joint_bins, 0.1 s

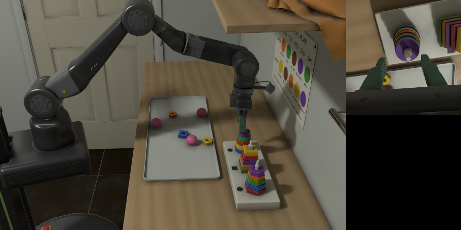R joints 15 59 48 0 73 6, 696 -237 935, 0 0 -100, -37 -93 0, 55. Torso joints 463. Base. Camera 154 -1232 1619, 25 83 -50, 95 -30 -3

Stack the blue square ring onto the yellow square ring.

124 121 144 128 119 134 126 128 128 128 128
